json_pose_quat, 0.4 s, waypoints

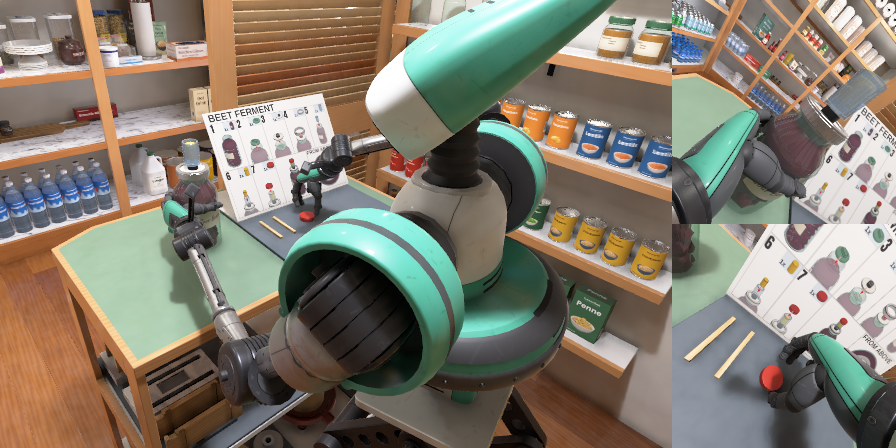R 526 -366 49, -1 -1 -100, 98 -20 -1, 54, tips 15 12 125, 24 81 125, 7 81 125, -10 40 66, -21 40 59. L 671 -105 123, 32 -93 -18, -95 -32 -2, 96, tips 15 9 123, 21 -108 121, 4 -107 126, -13 -106 122, -27 -102 104. Base. Camera -128 540 652, 45 -73 -51, -83 -55 6
{"right": {"position": [0.526, -0.366, 0.049], "rotation": [0.000, 0.775, 0.631, -0.004], "gripper": 0.054, "thumb": [0.015, 0.012, 0.125], "index": [0.024, 0.081, 0.125], "middle": [0.007, 0.081, 0.125], "ring": [-0.010, 0.040, 0.066], "little": [-0.021, 0.040, 0.059]}, "left": {"position": [0.671, -0.105, 0.123], "rotation": [0.368, 0.622, -0.453, 0.523], "gripper": 0.096, "thumb": [0.015, 0.009, 0.123], "index": [0.021, -0.108, 0.121], "middle": [0.004, -0.107, 0.126], "ring": [-0.013, -0.106, 0.122], "little": [-0.027, -0.102, 0.104]}, "base": [0.000, 0.000, 0.000]}

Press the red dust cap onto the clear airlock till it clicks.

{"right": {"position": [0.528, -0.366, 0.024], "rotation": [0.001, 0.775, 0.631, -0.004], "thumb": [0.015, 0.011, 0.125], "index": [0.023, 0.082, 0.125]}, "left": {"position": [0.671, -0.106, 0.123], "rotation": [0.372, 0.622, -0.452, 0.520], "gripper": 0.087, "thumb": [0.014, -0.014, 0.126], "index": [0.021, -0.100, 0.124], "middle": [0.004, -0.091, 0.128], "ring": [-0.012, -0.098, 0.124], "little": [-0.028, -0.105, 0.102]}}
